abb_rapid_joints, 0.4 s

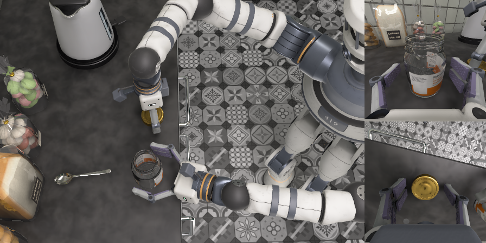R joints 147 49 65 75 -67 -102 -125, 452 -346 18, 0 0 -100, 54 84 0, 83. L joints 115 -3 82 54 -31 -15 130, 578 -238 40, 37 -90 -20, -92 -38 0, 105. Torso joints 403. Camera 779 98 1024, -32 -33 -89, -69 72 -2
T_ROB_R: MoveAbsJ [147.2,48.7,65.0,74.5,-67.4,-102.4,-124.6], vmax, fine, tool0;
T_ROB_R: g_MoveTo 83.4;
T_ROB_L: MoveAbsJ [115.5,-2.9,82.4,53.7,-30.8,-15.2,130.4], vmax, fine, tool0;
T_ROB_L: g_MoveTo 104.7;
Set_torso [403.3];

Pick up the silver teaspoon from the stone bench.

T_ROB_R: MoveAbsJ [150.1,44.3,63.4,65.4,-65.6,-101.8,-109.0], vmax, fine, tool0;
T_ROB_L: MoveAbsJ [119.0,11.0,82.2,73.0,-32.0,-12.4,127.4], vmax, fine, tool0;
